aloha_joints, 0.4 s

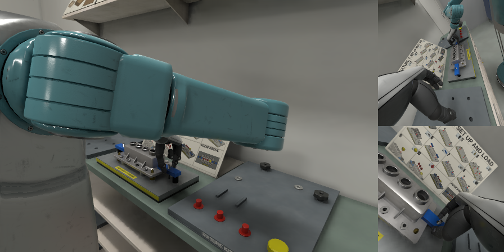R joints 83 31 -92 129 38 -103 107, 427 -99 61, 1 0 -100, 98 -22 1, 11, tips 15 28 124, 15 63 125, 7 45 63. L joints 76 69 -48 94 109 -84 -42, 476 347 206, 0 0 -100, -40 92 0, 65, tips 15 -7 125, 21 -87 125, 4 -87 125. Torso joints 292. Base. Camera -76 -456 355, 84 49 -25, 51 -86 4
[1.326, 1.207, -0.839, 1.641, 1.901, -1.472, -0.729, 0.68, 0.015, -0.007, 0.125, 0.021, -0.087, 0.125, 0.004, -0.087, 0.125, 1.447, 0.540, -1.605, 2.256, 0.663, -1.799, 1.861, 0.12, 0.015, 0.028, 0.124, 0.015, 0.063, 0.125, 0.007, 0.045, 0.063, 0.292, 0.000, 0.000, 0.000]

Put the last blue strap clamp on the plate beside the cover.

[1.326, 1.207, -0.839, 1.641, 1.901, -1.472, -0.729, 0.67, 0.015, -0.007, 0.125, 0.021, -0.088, 0.125, 0.004, -0.087, 0.125, 1.447, 0.539, -1.605, 2.256, 0.663, -1.799, 1.861, 0.62, 0.015, -0.006, 0.124, 0.014, 0.100, 0.125, 0.006, 0.045, 0.069, 0.292, 0.000, 0.000, 0.000]
